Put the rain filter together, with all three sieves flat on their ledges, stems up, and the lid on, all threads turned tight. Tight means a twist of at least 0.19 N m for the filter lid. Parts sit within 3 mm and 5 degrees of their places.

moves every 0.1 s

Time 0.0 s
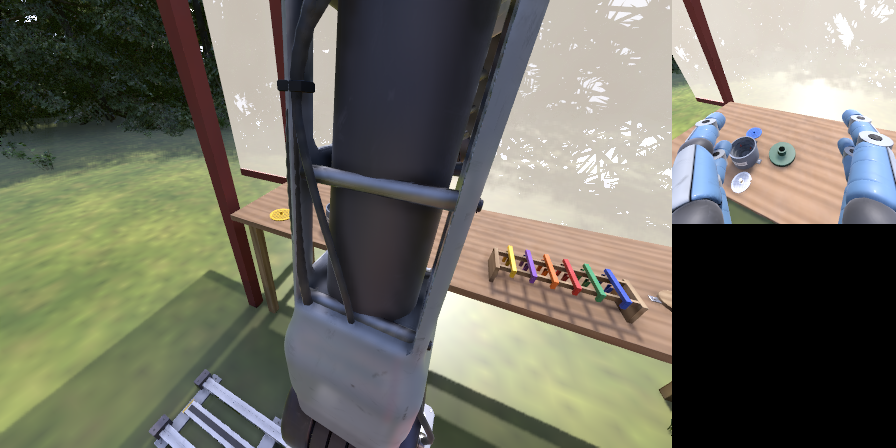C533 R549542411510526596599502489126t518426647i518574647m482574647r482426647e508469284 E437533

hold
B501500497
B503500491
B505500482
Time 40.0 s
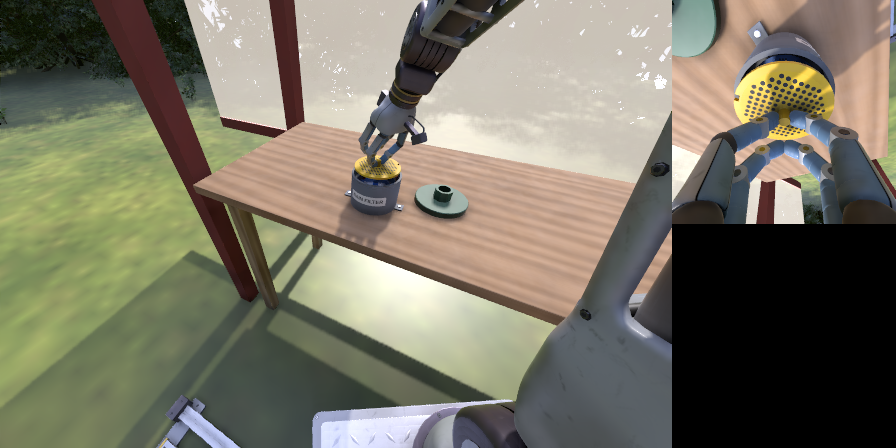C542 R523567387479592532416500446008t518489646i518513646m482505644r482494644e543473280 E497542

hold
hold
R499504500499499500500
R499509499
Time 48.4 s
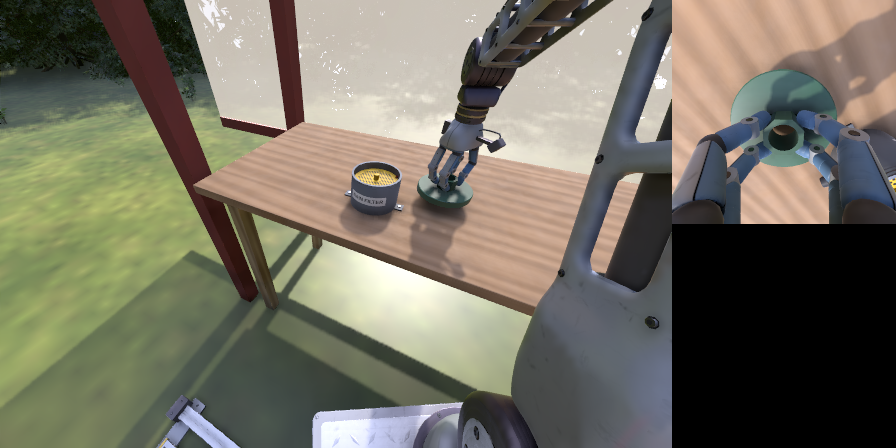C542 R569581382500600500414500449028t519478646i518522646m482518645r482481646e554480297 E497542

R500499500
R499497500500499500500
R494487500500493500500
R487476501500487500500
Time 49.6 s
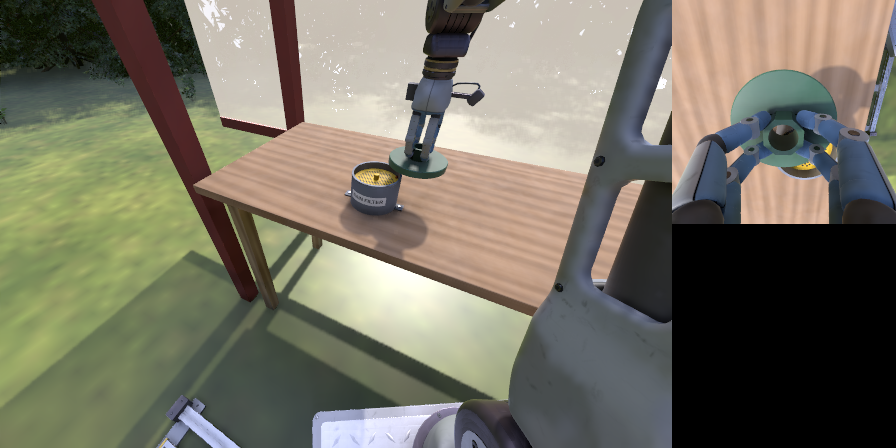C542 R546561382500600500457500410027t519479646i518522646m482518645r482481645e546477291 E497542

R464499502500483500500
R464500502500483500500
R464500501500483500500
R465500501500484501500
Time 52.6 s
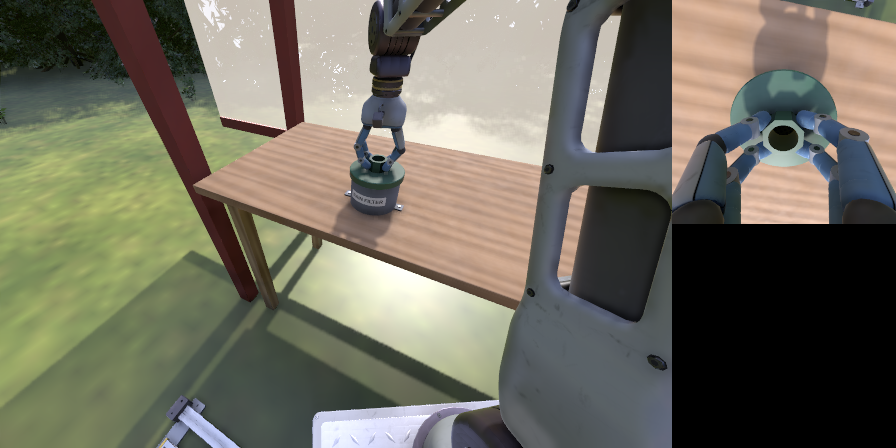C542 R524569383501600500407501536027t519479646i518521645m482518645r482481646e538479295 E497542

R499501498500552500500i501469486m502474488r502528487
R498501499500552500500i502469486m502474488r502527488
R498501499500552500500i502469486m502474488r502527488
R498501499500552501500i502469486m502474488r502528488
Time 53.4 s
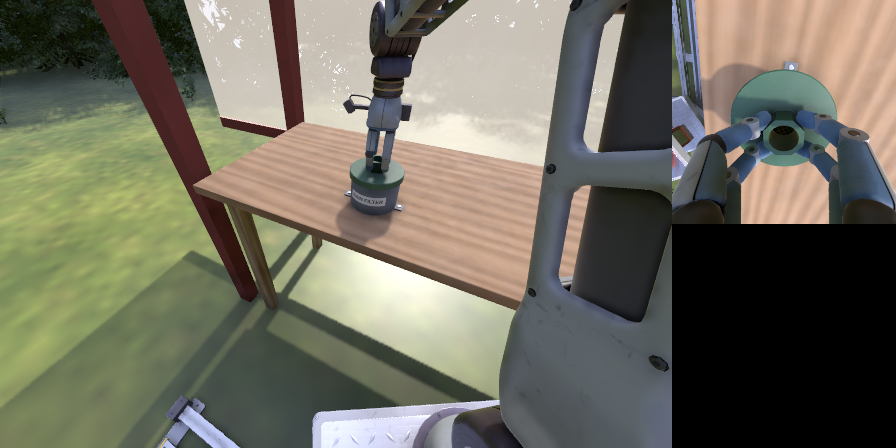C542 R525570383500600499535501594026t519479646i518522646m482518645r482481646e538479295 E497542

R497501500500552500500t499521491i502469486m502473488r502527488
R497501500501552500500i502469486m502473488r502527488
R498500501501552500500i502469486m502473488r502527488
R498500501500552500500i502469486m502473488r502527488
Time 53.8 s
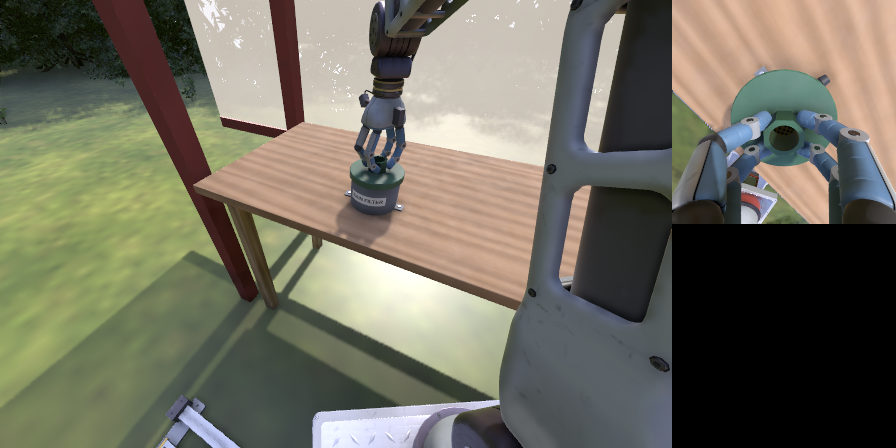C542 R525570383500600499586500551027t519479646i518522646m482519645r482482646e538479295 E497542

R498501501500552500500i502468485m502473487r502527487
R498501501501552500500i502469486m502473488r502527488
R498500501501552500500i502469486m502473488r502527488
R498500501500552500500i502469486m502473488r502527488
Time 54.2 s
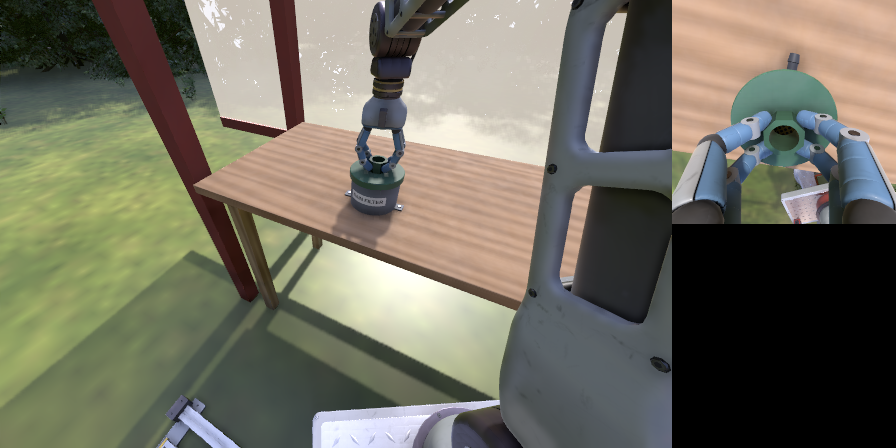C542 R524570383500600499594500467027t519479646i518522646m482519646r482482646e538479295 E497542

R499500501500553500500i502469486m502473487r502526488
R499500501500553500500i502469485m502473487r502526488
R499500501500549500500i502469485m502473487r502526488
R500500501500530500500i502469485m502473487r502526488
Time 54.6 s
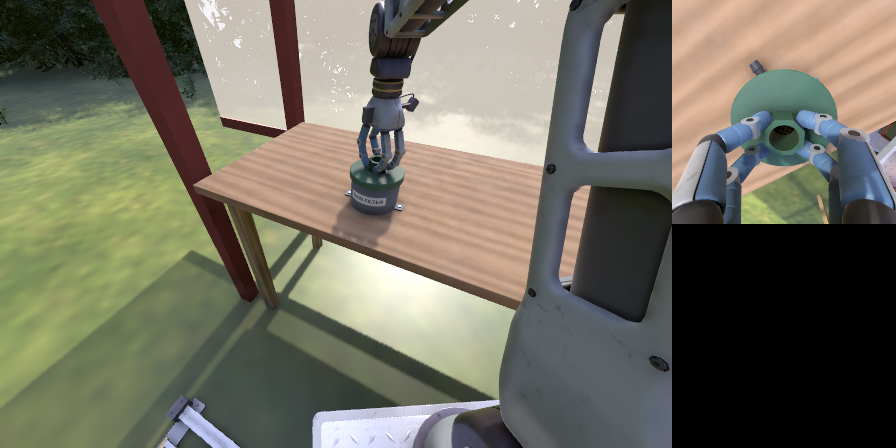C542 R524570383500600499545499411027t519479646i518522646m482519645r482482646e538479295 E497542

R500500501500511500500i502469485m502473487r502526488
Ri502469485m502473487r502526488
Ri502469485m502473487r502526488
Rt499516494i502476490m502479491r502520492
R500500500500499500500t500506499i501491498m501492498r501507498
Rt500499500i500500501m500500501r500500501
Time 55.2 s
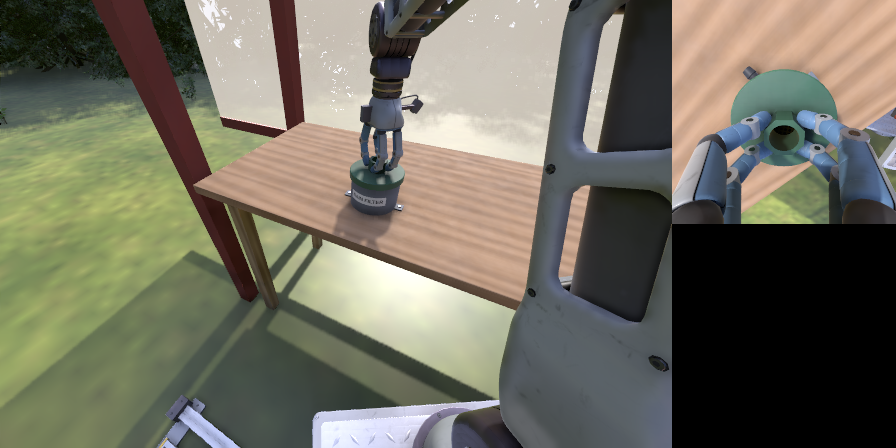C542 R524570383500600499536499407027t519479646i518522646m482519646r482482646e538479295 E497542

R500501500500499500500i500501500m500501500r500499500
Rt500500499
Rt500500499i500500499m500501499r500500499
Rt500497500i500502500m500502500r500498500
Rt499492500i500506500m500509500r500491500
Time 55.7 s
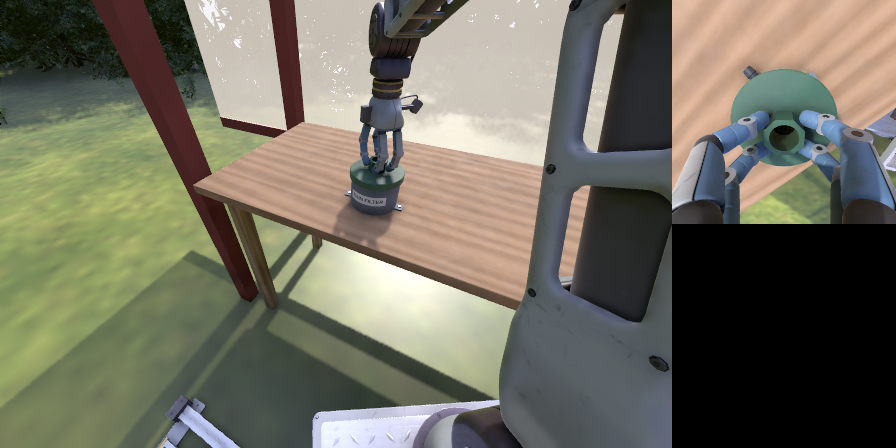C542 R524570383500600499537499407034t519476646i518526646m482522646r482479646e538479295 E497542

R500500500500496500500t499491501i500507500m500511500r500488500
R500500500500478500500t499494500i500505500m500509500
R500500500500459500500t500499500i500501500m500503500r500496500
R500500500500449500500t500501500
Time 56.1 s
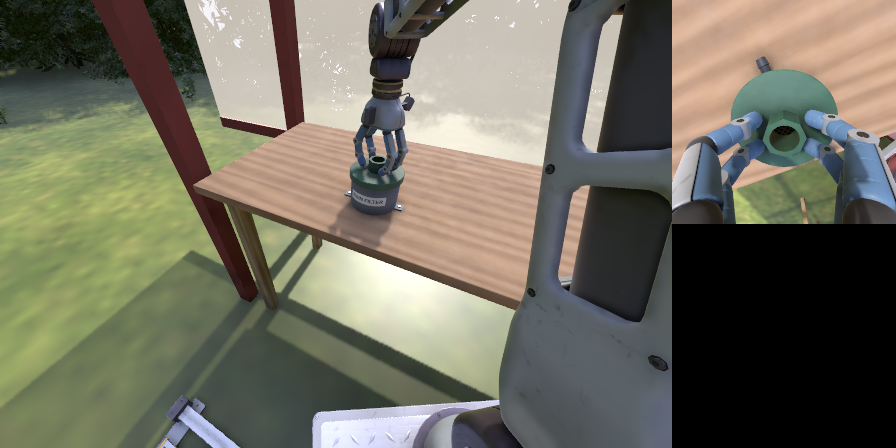C542 R524570383500600499571499430046t518469646i518531646m482531646r482468646e538479295 E497542

R500500500500448500500t500501501m500499501
R500500500500448500500
R500500500500447500500
R500500500500447501500
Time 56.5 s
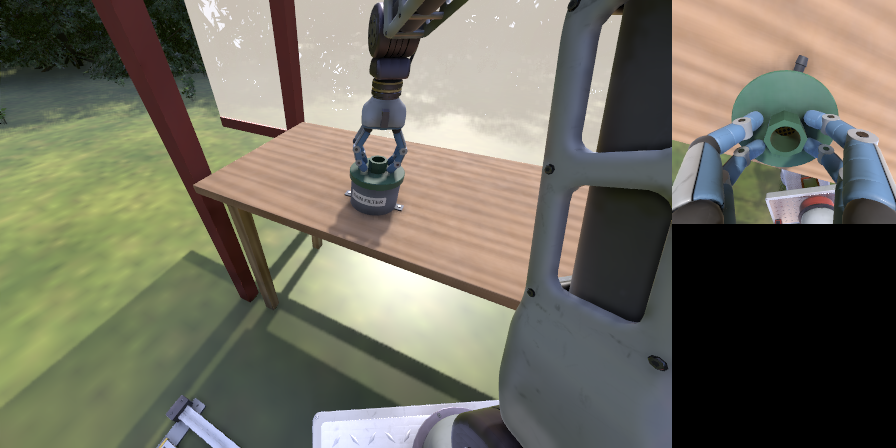C542 R524570383500600499600500501045t518469647i518531646m482530647r482469646e538479295 E497542

R500500500500448501500
R500500501500448500500
R500500500500447500500
R500500500500447500500
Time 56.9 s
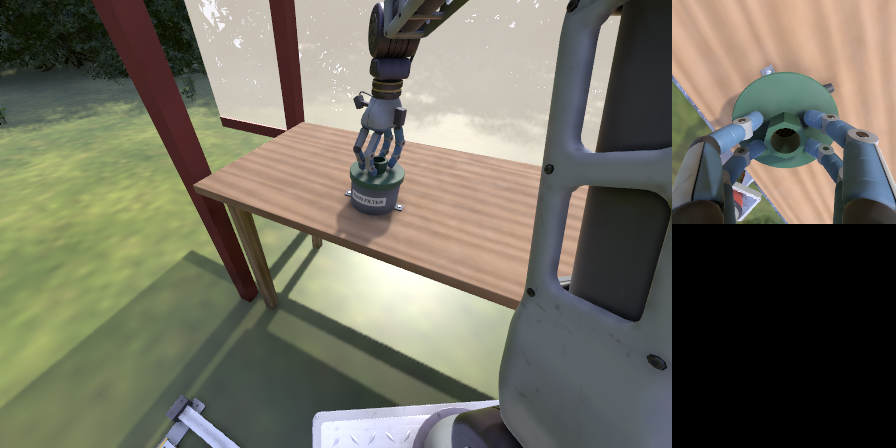C542 R524570383500600499570501571045t518469647i518530646m482530647r482469646e538479295 E497542

R500499500500448500500
R500500500500448500500
R500500500500448500500
R500500500500448500500
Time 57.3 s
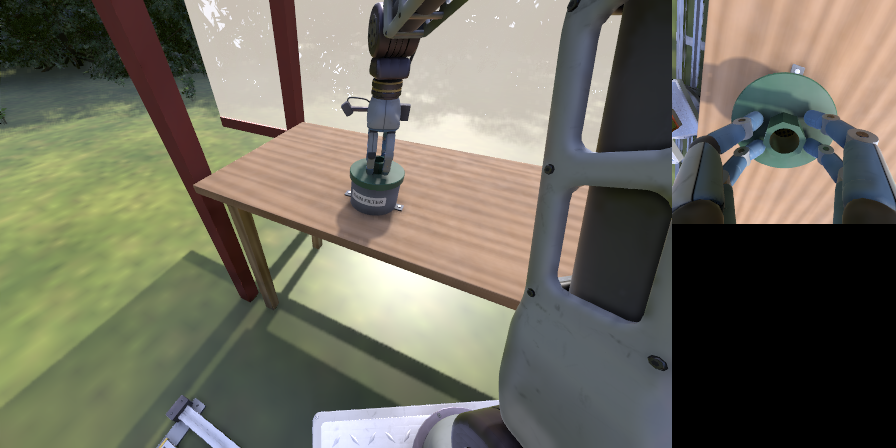C542 R524570383500600499501501600045t518469647i518530646m482530647r482469646e538479295 E497542

R500500500500447500500
R500500500500447500500
R500500500500448500500
R500500500500448500500
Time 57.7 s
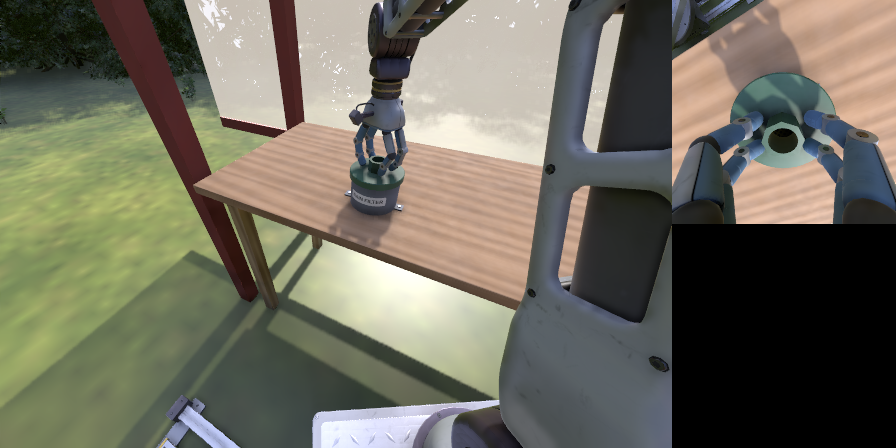C542 R524570383500600500430501571045t518469647i518530646m482530647r482469646e538479295 E497542

R500500500500448500500
R500500500500447500500
R500500500500447500500
R500500500500448500500
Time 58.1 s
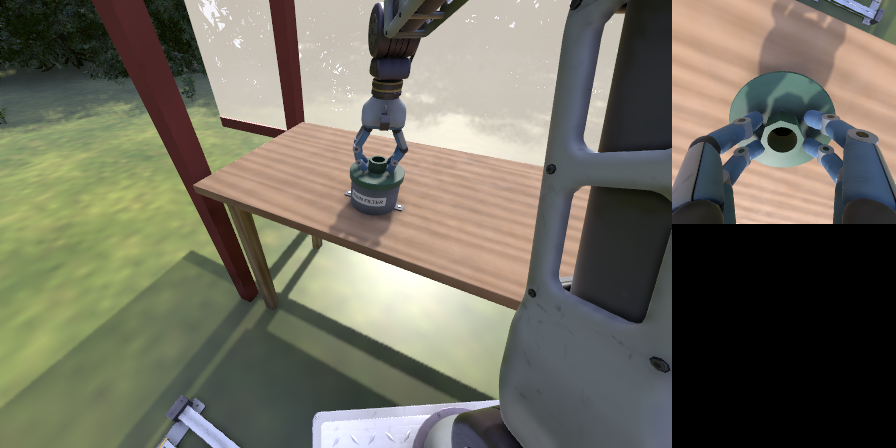C542 R524570383500600500401500510045t518469647i518530646m482530647r482469646e538479295 E497542

R500500500500448500500
R500500500500448500500
R500500500500447500500t500502500i500499501m500498500r500501501
R500500500500447500500t500506500i500495501m500494500r500504501
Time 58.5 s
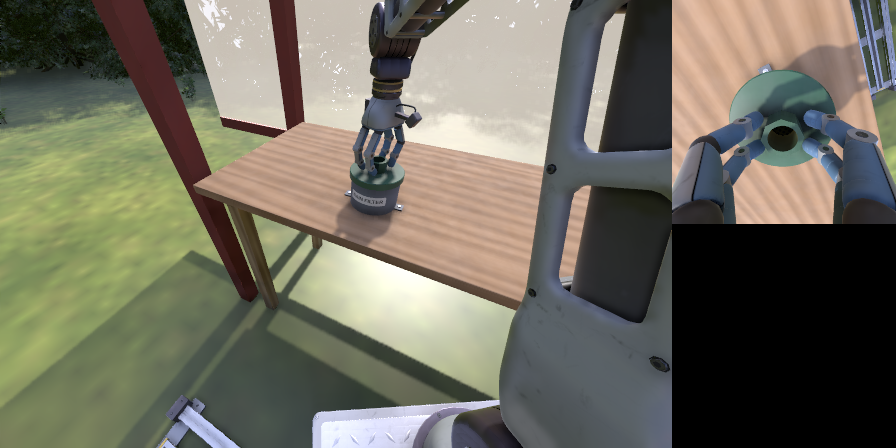C542 R524570383500600500429500430044t518470647i518530647m482529647r482469647e538479295 E497542

R500500500500451500500t500509500i500492500m500491500r500508500
R500500500500469500500t500506500m500494500r500510500
R500500500500488500500t500500499i500494500m500494500r500505500
Rt500499500i500495500m500496500r500505500
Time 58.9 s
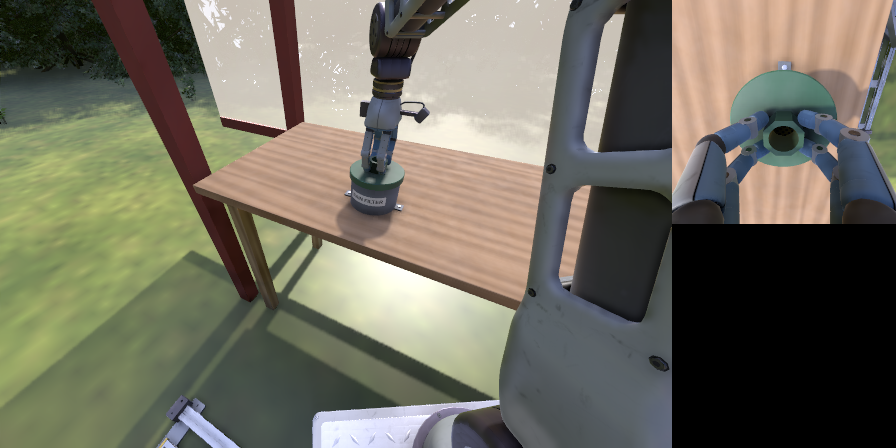C542 R524570383500600500460499408032t518475647i518523647m482522647r482477647e538479295 E497542

Rt500507498i500494498m500493498r500506498
Rt500517495i500482493m500482493r500518493
R500500500500504500500t500523492i500473488m500473488r500528488
R500500500500522500500r500526489
R500500500500541500500t500518493i500477490m500479491r500521491
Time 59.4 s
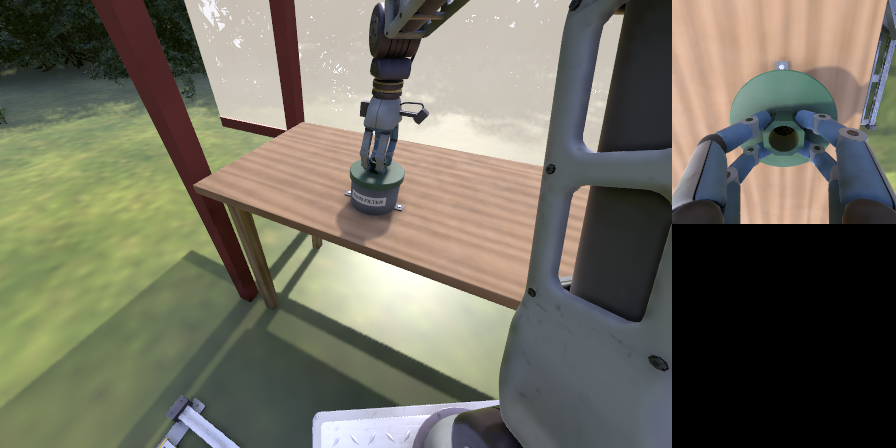C542 R524570383500600500448500415027t519478646i518521646m482519646r482481646e538479295 E497542

R500500499500551500500t499520492i500474489m500476489r500524490
R500500499500553500500t499522491i500471487m500473488r500526488
R499500499500553500500t499523490i500470486m500472486r500528487
R499500499500553500500m500472487
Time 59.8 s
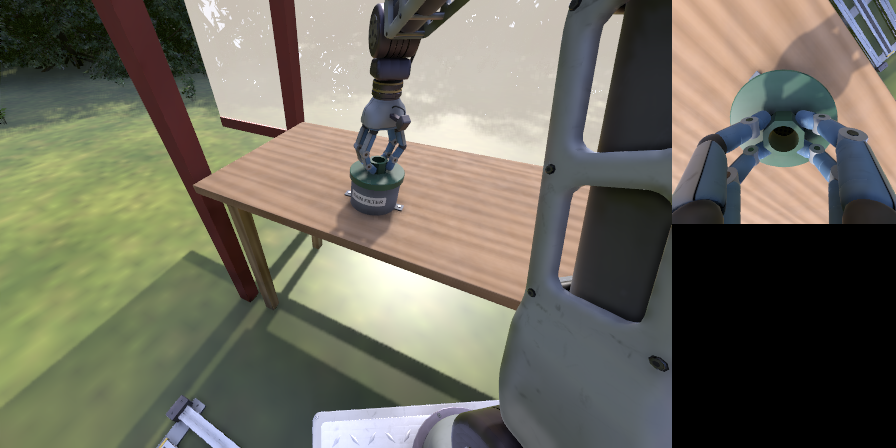C542 R524570383500600500403500475026t519478646i518521646m482519646r482480646e538479295 E497542

R499500499500553500500
R499500499500552500500m500473487
R499500499500552501500
R499500499500553501500
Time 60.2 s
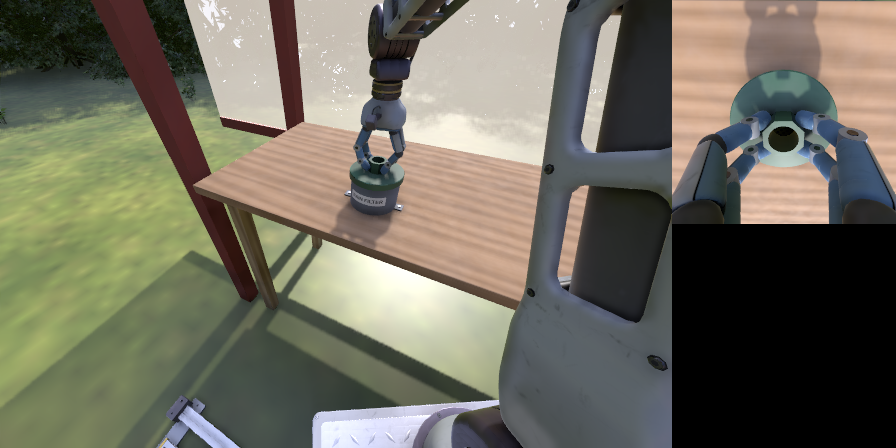C542 R524570383501600500409501542026t519478646i518520646m482519646r482480646e538479295 E497542

R499500499500553500500
R498500499500553500500
R498500499500553500500
R498500499500553501500
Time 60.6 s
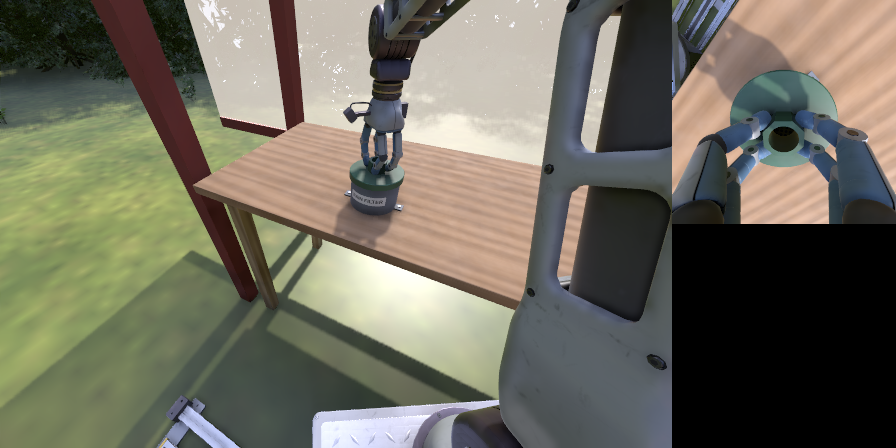C542 R525571383501600499475501597026t519479646i518521646m482519646r482481646e538479295 E497542

R498500499500553501500
R498500500500553500500m500472487
R497500500500553500500
R497500500500552500500
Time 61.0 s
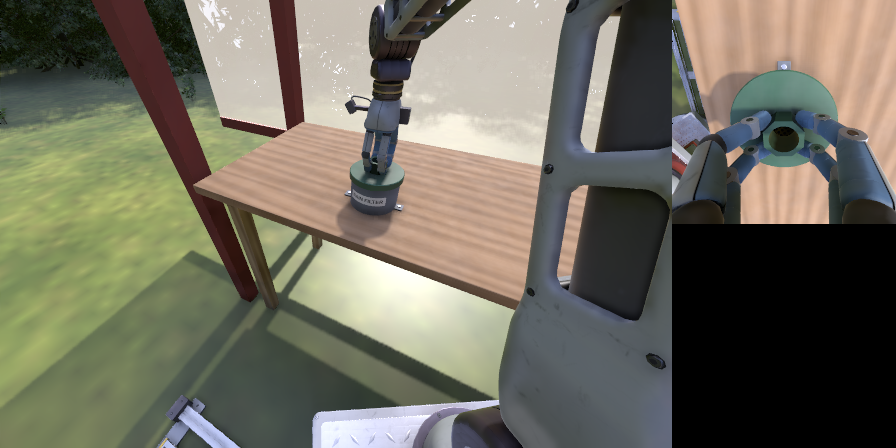C542 R525571383501600499542501591026t519479646i518521646m482519646r482481646e538479295 E497542

R498500500500552500500
R498500501501553500500
R498500501501553500500
R498500501500553501500
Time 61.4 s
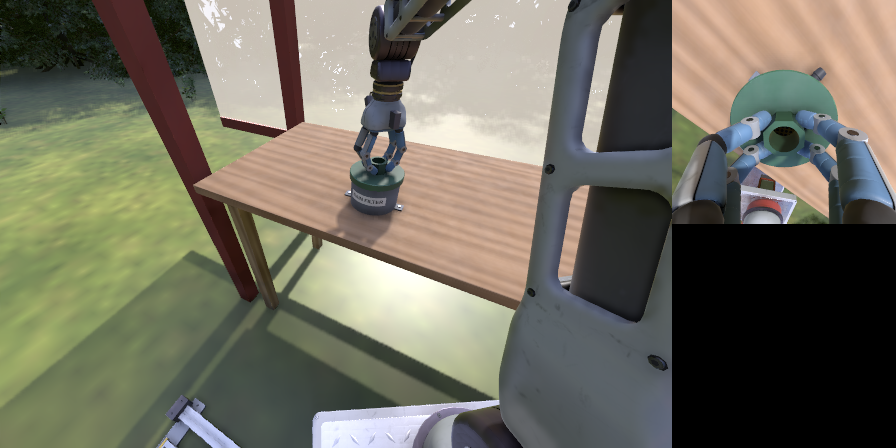C542 R524571383500600499597500525026t519479646i518521646m482519646r482481646e538479295 E497542

R498500501500553501500
R498500501500553500500
R499500501500552500500
R499500501500552500500
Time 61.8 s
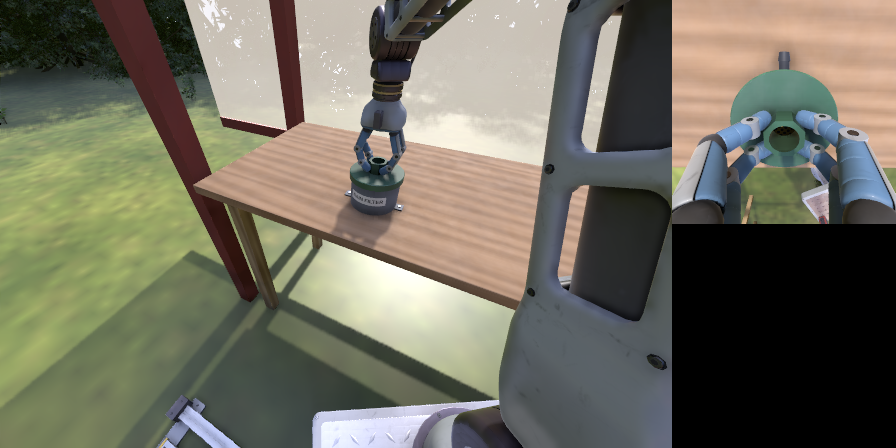C542 R524571383500600499586500449026t519479646i518521646m482519646r482481646e538479295 E497542

R499500501500553500500
R499500501500550500500
R499500501500531500500
R500500500500511500500
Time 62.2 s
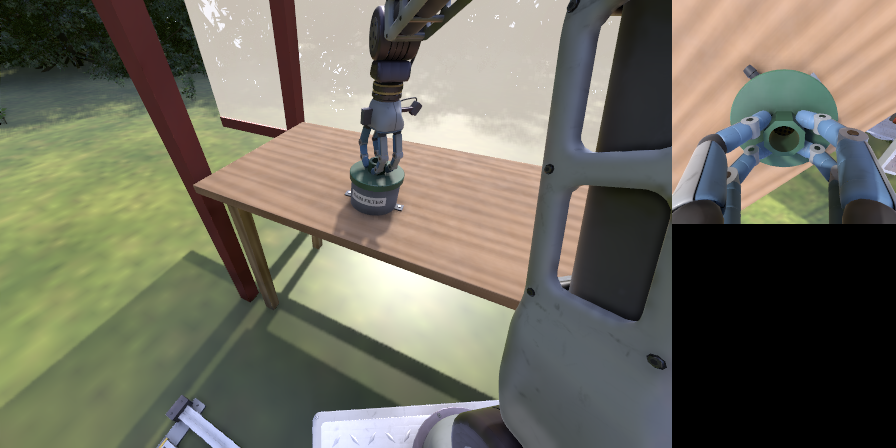C542 R524571383500600499540500408026t519479646i518521646m482519646r482481646e538479295 E497542

hold
Rt499520492i501473488m501475489r501524490
Rt499516494i501479491m501480492r501519492
Rt500505498i500492498m500493498r500507498
R500500500500499500500t500499500i500500501m500500501r500500501
Ri500501500m500501500r500499500
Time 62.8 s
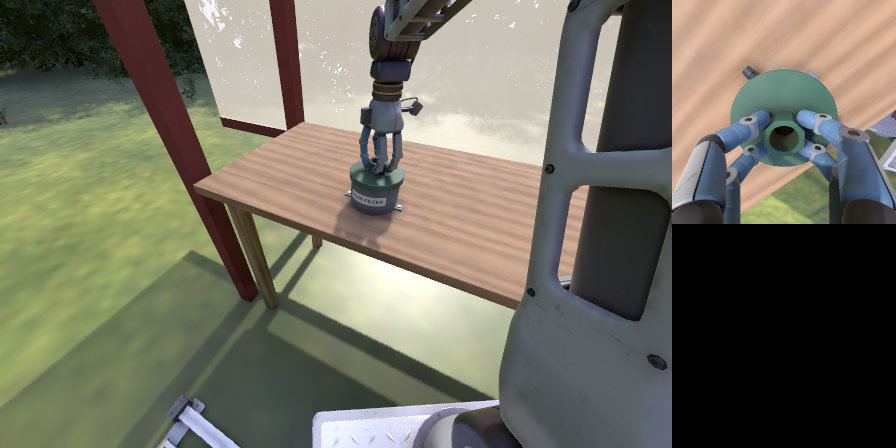C542 R524571383500600499537500407030t519477646i518523647m482521647r482479646e538479295 E497542

hold
Rt500500499i500500499m500500499r500500499
Rt500498500i500502500m500502500r500498500
Rt500493500i500506500m500509500r500492500
R500500500500496500500t499491500i500508500m500511500r500489500
R500500500500478500500t499494500i500506500m500510500r500492500
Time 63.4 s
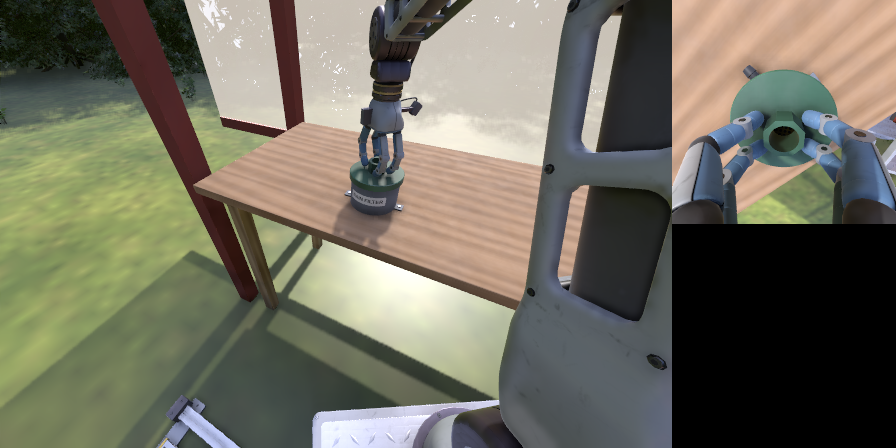C542 R524571383500600499543499410045t519469646i518530646m482529646r482471646e538479295 E497542

R500500500500459500500t499499500i500502500m500504500r500497500
R500500500501450500500m500500501
R500500500501448500500m500499500
R500500500500448500500
